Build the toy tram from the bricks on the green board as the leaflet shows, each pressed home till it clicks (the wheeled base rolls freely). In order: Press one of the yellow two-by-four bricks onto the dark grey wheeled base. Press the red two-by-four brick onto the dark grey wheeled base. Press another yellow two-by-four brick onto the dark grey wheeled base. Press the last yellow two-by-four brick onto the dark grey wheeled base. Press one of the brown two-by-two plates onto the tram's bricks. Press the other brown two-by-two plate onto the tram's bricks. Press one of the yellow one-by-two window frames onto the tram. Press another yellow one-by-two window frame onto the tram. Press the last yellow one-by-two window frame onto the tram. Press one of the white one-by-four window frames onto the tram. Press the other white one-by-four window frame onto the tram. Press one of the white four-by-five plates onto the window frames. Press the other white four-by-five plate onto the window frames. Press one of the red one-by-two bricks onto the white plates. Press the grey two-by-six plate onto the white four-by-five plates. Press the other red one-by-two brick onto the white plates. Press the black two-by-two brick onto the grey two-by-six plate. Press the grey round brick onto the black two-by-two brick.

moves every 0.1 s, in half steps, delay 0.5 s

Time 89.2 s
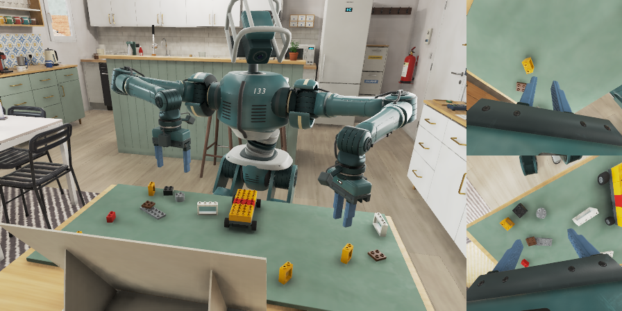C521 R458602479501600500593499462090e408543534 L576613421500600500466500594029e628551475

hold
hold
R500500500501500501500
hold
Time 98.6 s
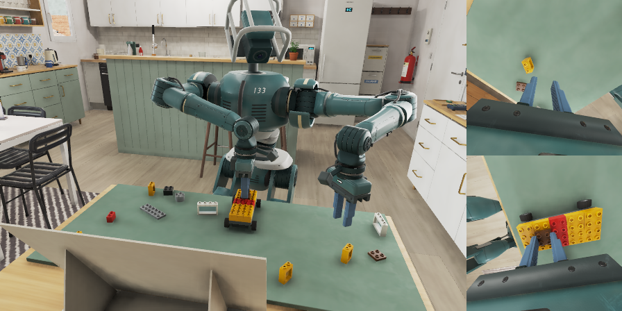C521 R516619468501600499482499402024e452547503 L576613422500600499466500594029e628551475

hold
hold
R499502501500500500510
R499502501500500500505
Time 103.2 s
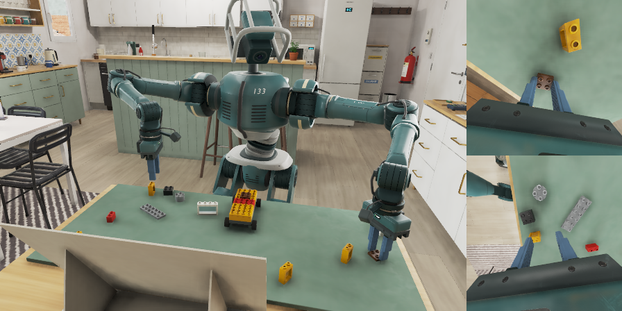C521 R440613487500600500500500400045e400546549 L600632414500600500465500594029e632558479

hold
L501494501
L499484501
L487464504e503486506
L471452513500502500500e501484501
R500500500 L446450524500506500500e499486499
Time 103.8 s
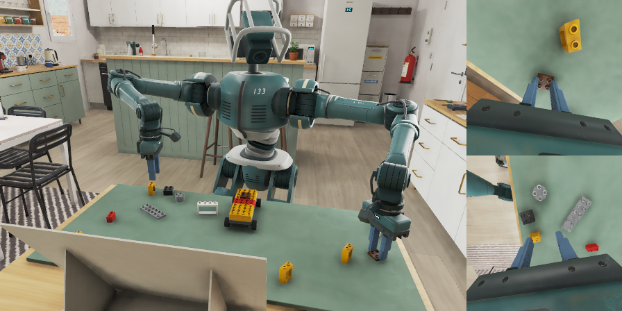C521 R440613487500600500500500400045e400546549 L600632414500600500465500594024e632558478

L426454535500512500500e494482497
L413464539500516500500
L406468543501518501500
L401476544501520501500
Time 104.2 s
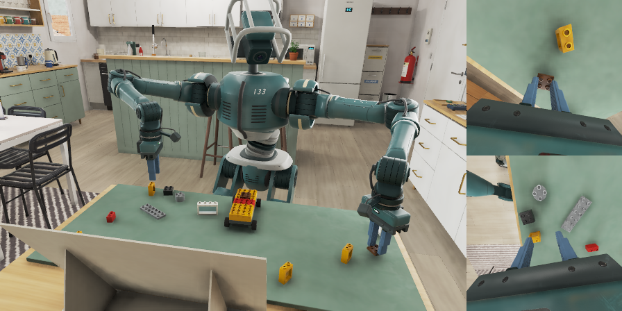C521 R440613487500600500500500400045e400546549 L598627415500600500465500594024e632557479

L401480544500520500500
L400482546500520500500
L400482546501520501500
L400482546501522501500e444474465
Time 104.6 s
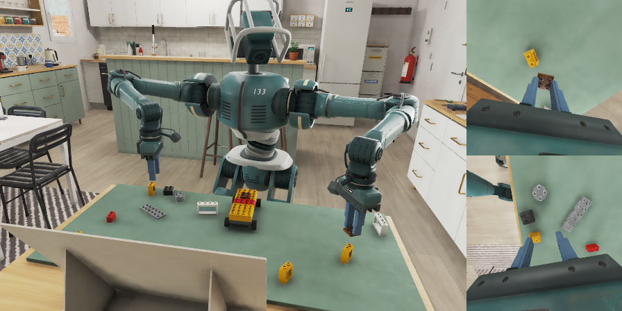C521 R440613487500600500500500400045e400546549 L581618422500600500474501597024e631553478

L400482546500522500500e439472465
L401482544500520500500e431474466
L400484546501520501500e426476469
L400484546501520501500
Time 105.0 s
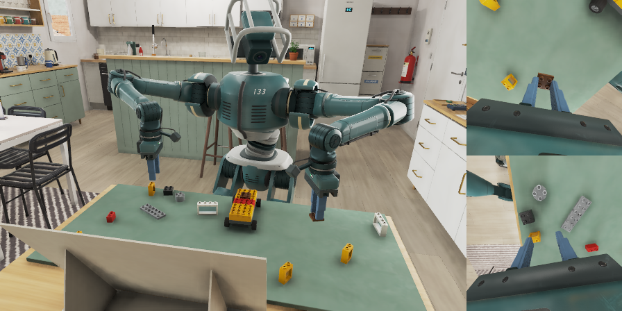C521 R440613487500600500500500400045e400546549 L560614432500600500489500599024e624550472

L401488544500518500500
L413500539500512500500
L429510532500508503500
L453524523
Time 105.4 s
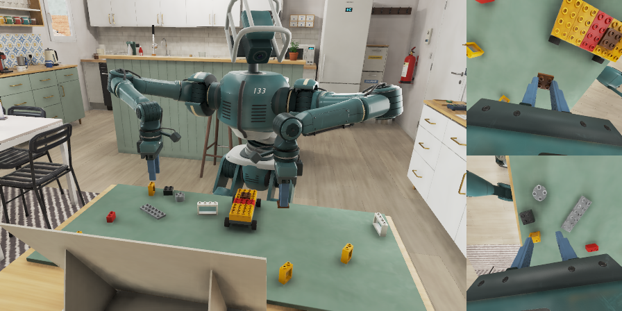C521 R440613487500600500500500400045e400546549 L538610442501600500505500600024e611545464

L471534513
L489534505500500500500
L497526500
hold
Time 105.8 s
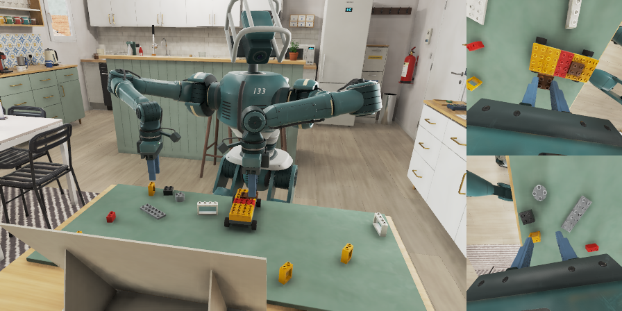C521 R440613487500600500500500400045e400546549 L519609451501600500516500599024e593541459

L500504500
hold
hold
hold
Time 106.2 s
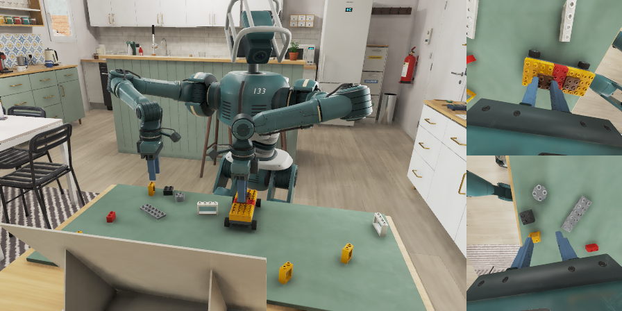C521 R440613487500600500500500400045e400546549 L513615453500600500517500599024e586544457

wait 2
L501502499
L501504499
L503506500499500499500
L501506501
L500506500
L500506500
L500506500
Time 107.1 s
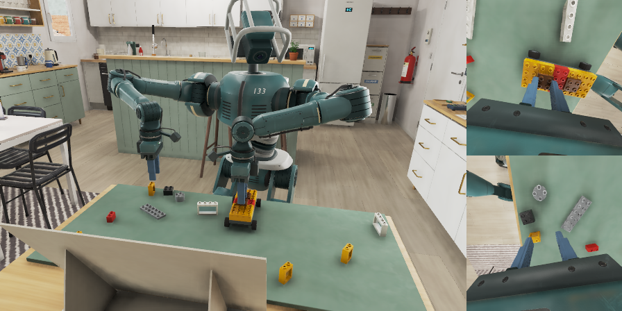C521 R440613487500600500500500400045e400546549 L513616453500600500517500599024e586544456

L500506500
L501504499501498499500
L504504499501496499500
L503504500500500500500
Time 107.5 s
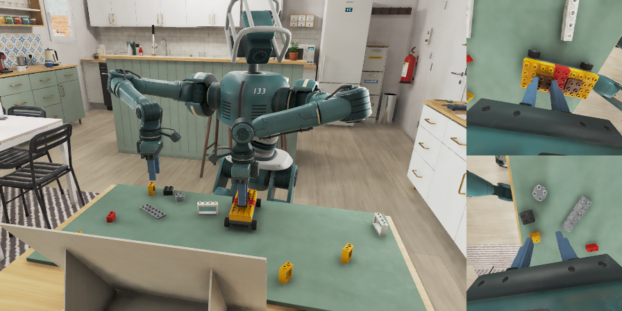C521 R440613487500600500500500400045e400546549 L514617453501600499517500599024e586545456

L501506501500504500500
hold
L503508500500500497500
L503512500
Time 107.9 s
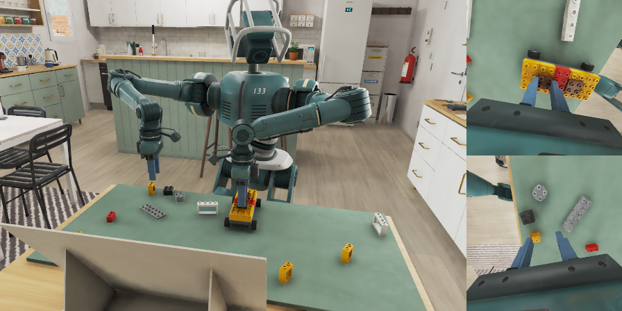C521 R440613487500600500500500400045e400546549 L513618453501600500517500599024e586545456

L503518500e494498500
L503522500e496504498
L503522500e497510497
L503524500e500512497
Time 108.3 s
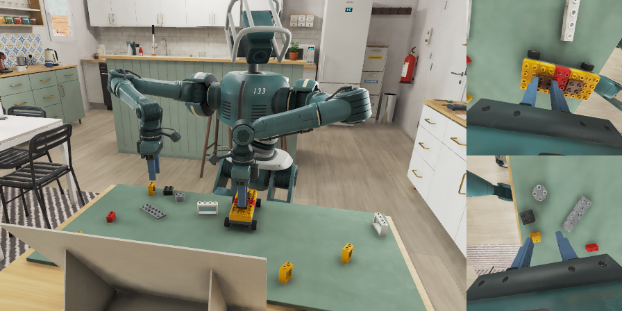C521 R440613487500600500500500400045e400546549 L513618453500600500517500598024e586546456

L501522501e499506499
L501516501501500499500
L501510501
L501506501
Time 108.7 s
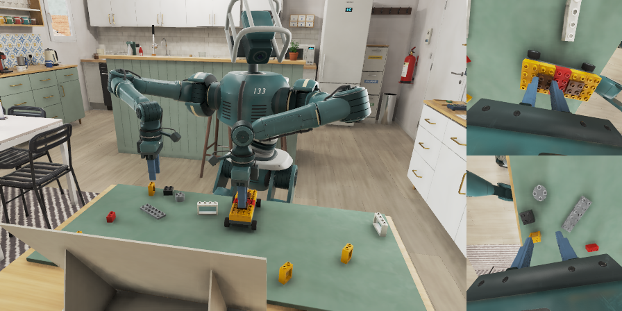C521 R440613487500600500500500400045e400546549 L513619453501600500517500599024e585545456

L501504501
L501502501
hold
hold
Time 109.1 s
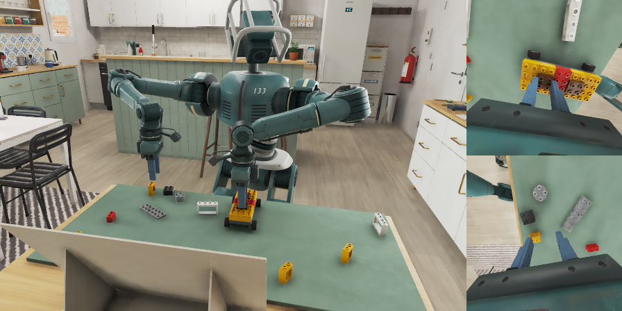C521 R441613487500600500500500400045e400546549 L513619453501600499517501599024e585545456

hold
L503502500501500499510
L503502500501500499505
L500502500
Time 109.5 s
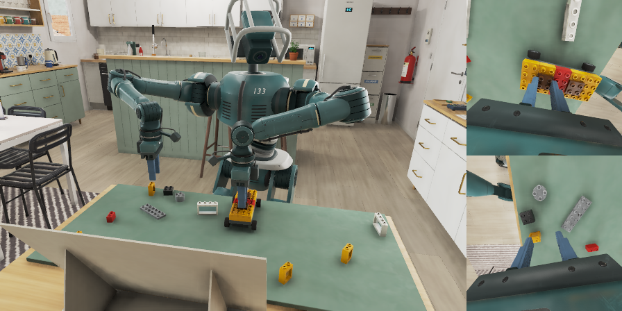C521 R440613487500600500500500400045e400546549 L513619453501600499517501599024e585545456

hold
R497502503 L499494501
R493502510 L500486500
R485504522 L506476497
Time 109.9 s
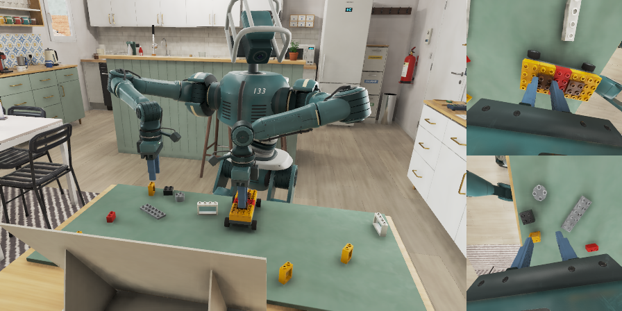C521 R440613487500600500500500400045e400546549 L514619453501600500517500599030e585545456

R475508535 L516468490
R474516536 L536468480500506500500
R481522526e491506528 L559474469501512501500
R491524514 L579486461501518501516
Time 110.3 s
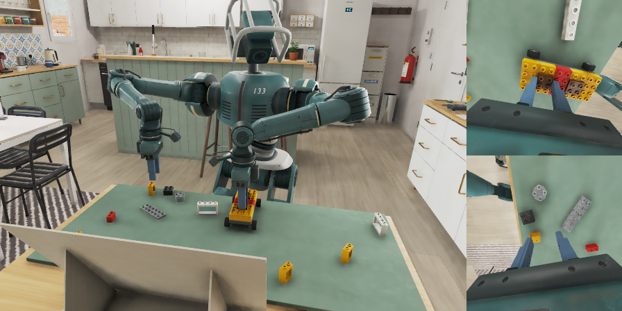C521 R440613487500600500500500400045e400546549 L514619453502600500517500599029e585545456

R497522506 L593496455500524500500
R500516503 L599502450500530500500
R500508500 L600504449501530499500e574512531
L602504447501530499500
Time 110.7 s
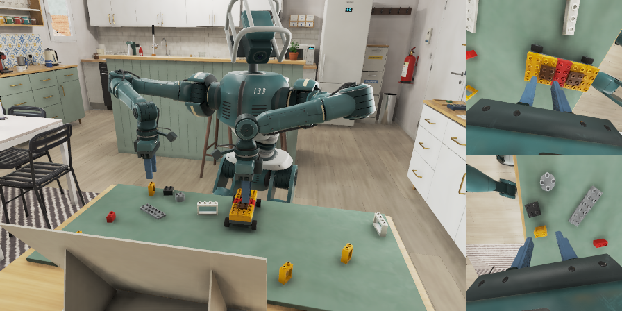C521 R436615493500600500500500400045e397548556 L518613451501600500519500598029e590543457

L600502449500530500500
L599504450500530500500
L594504451500528500500
L586504457501522499500
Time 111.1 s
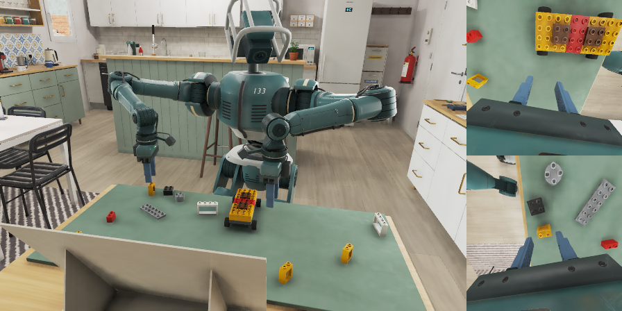C521 R435619495500600500500500400045e396549558 L536611442500600500535500594045e607546463

L573504463501514499500
L553502471500508500500
L534500481
L519500491
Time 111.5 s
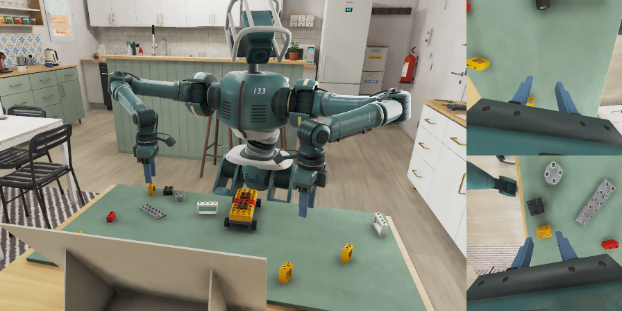C521 R435620495500600500500500400045e396549558 L558612431500600500555500584045e621549470

L507500496
hold
hold
R500504500
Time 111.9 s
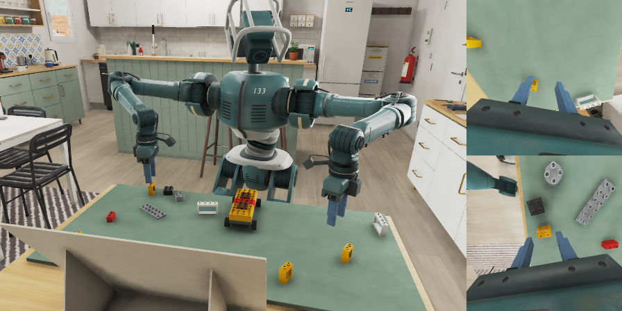C521 R435620495500600500500500400045e396549558 L574613423500600500564500576045e628552475

R500508500500502500500
R499516501
R499522501500504500500
R500530500
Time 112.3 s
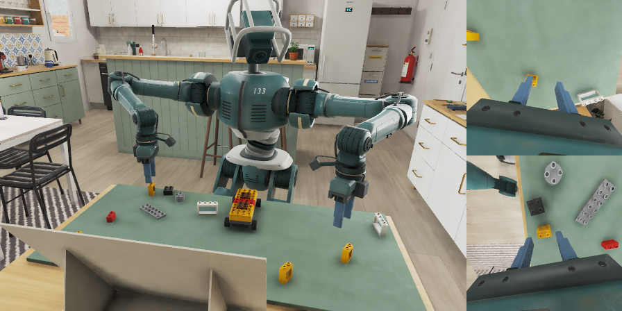C521 R434620495500600500500500400045e396549558 L577613421500600500565500576045e628553475

R500534500
R500534500
R500530500
R500522500
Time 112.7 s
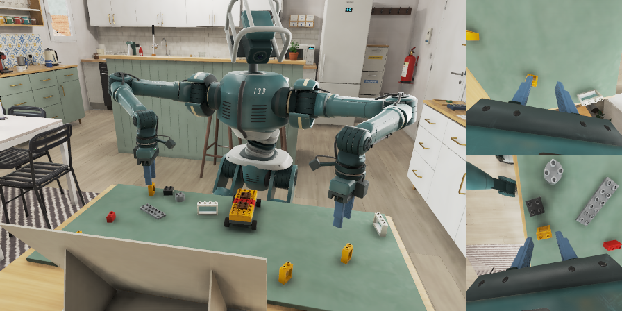C521 R434622495500600500498500400045e396550557 L577613421500600500565500576045e628553475

R500512500
R500506500
hold
hold
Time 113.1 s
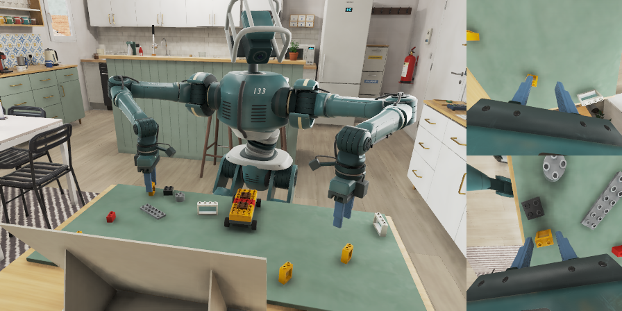C521 R434629495500600500497500400045e396552556 L576613421500600500565500576045e628553475

R500500500500500500474
hold
hold
hold
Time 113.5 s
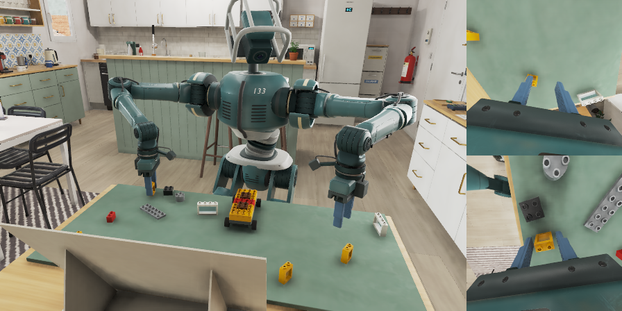C521 R434632495500600500497500400045e396554555 L576613421500600500565500576045e628553475

hold
hold
hold
hold
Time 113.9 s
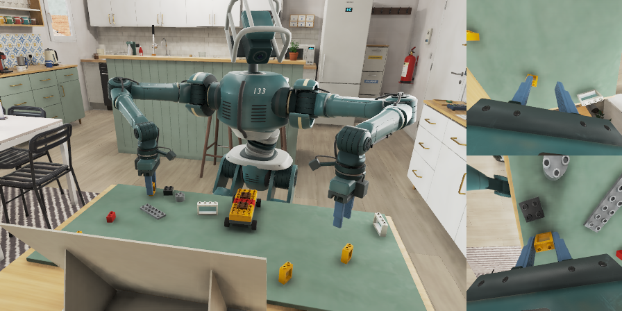C521 R434632495500600500497500400031e396554555 L576613421500600500565500576045e628553475

R500490500
R501480499
R514468495
R531460489e509476480
R556456480500502500500e518470458
R576460475500504500500
R590468469500504500500
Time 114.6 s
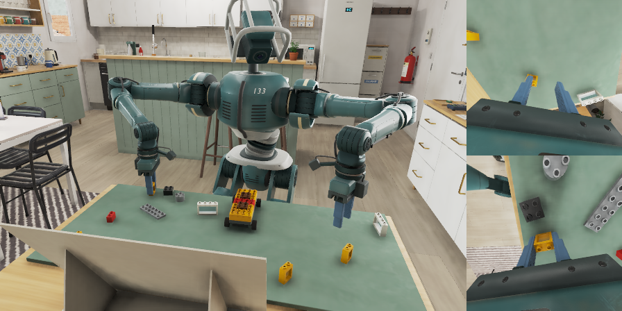C521 R434631495500600500497500400031e396554556 L576613421500600500565500576045e628553475

R598472467500506500500
R600474465501506499500e551478421
R600474465500506500500e557476423 Le499494501
R600474465499506499500e561482428
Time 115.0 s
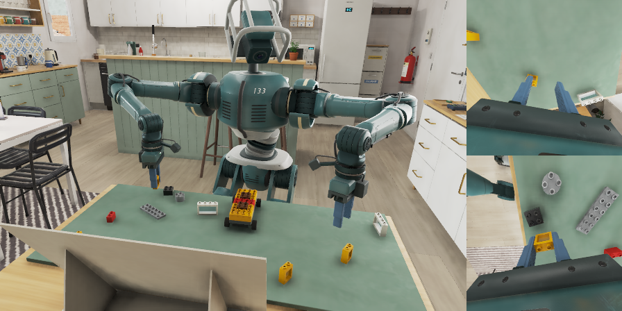C521 R441623493500600500497500400031e398549551 L576613421500600500565500576045e628553475

R601476467499506499500e567484431
R598476467499506499500e572484437
R600474465500506500500
R598476467500506500500
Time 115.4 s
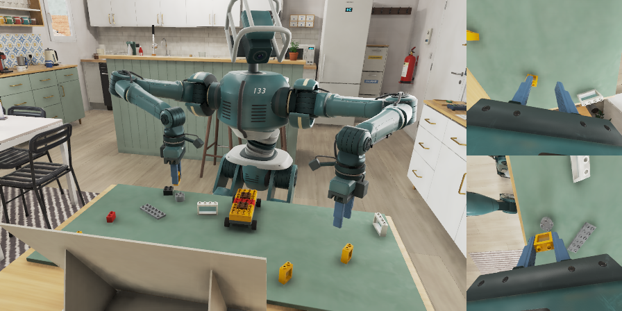C521 R461616486500600500493500400031e407545535 L577613421500600500565500576045e628553475

R594482468499506499500
R584492472499504499500
R568502476
R546518484500502500500
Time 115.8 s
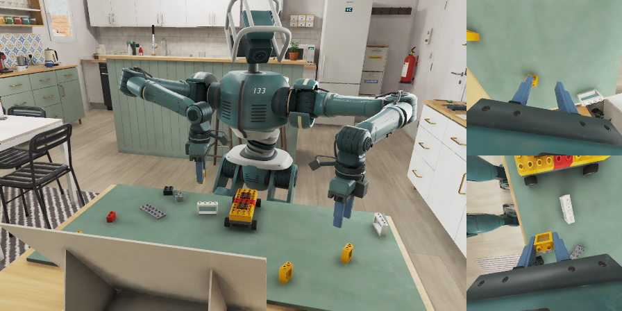C521 R483611479500600500488500401031e422541520 L576613421500600500565500576045e628552475

R526528492
R510530496
R503522497
R500512500
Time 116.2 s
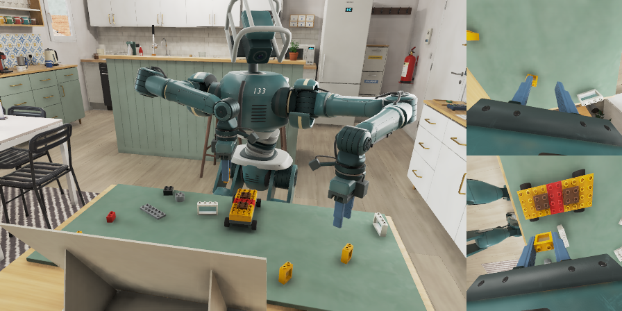C521 R503607472500600500484500401031e439540509 L577613421500600500565500576045e628552475

hold
hold
hold
hold
